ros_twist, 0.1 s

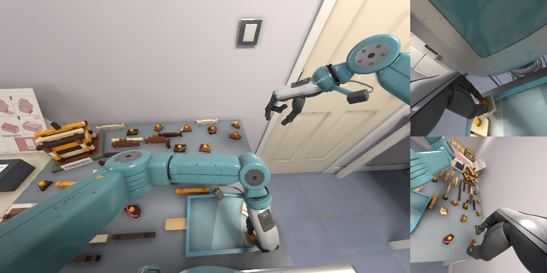R 481 -261 272, 0 0 -100, 54 84 0, 18, tips 15 24 125, 15 71 126, 6 43 74. L 205 -149 72, 0 0 -100, 93 36 0, 2, tips 15 -34 125, 16 -59 126, 6 -44 69. Base. Head -4 46. Camera 153 -6 552, 69 -5 -72, -7 -100 0

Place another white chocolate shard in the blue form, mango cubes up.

right_twist: {linear: {x: 0.000, y: 0.000, z: 0.000}, angular: {x: 0.00, y: 0.00, z: 0.00}}
right_gripper: {position: 0.018}
right_thumb: {thumb_x: 0.000, thumb_y: 0.000, thumb_z: 0.000}
right_index: {index_x: 0.000, index_y: 0.000, index_z: 0.000}
right_middle: {middle_x: 0.000, middle_y: 0.000, middle_z: 0.000}
left_twist: {linear: {x: 0.015, y: 0.018, z: -0.041}, angular: {x: -0.01, y: 0.00, z: 0.04}}
left_gripper: {position: 0.000}
left_thumb: {thumb_x: 0.000, thumb_y: 0.000, thumb_z: 0.000}
left_index: {index_x: 0.000, index_y: 0.000, index_z: 0.000}
left_middle: {middle_x: 0.000, middle_y: 0.000, middle_z: 0.000}
cmd_vel: {linear: {x: 0.000, y: 0.000}, angular: {z: 0.00}}
head: {pan: 0.00, tilt: 0.00}
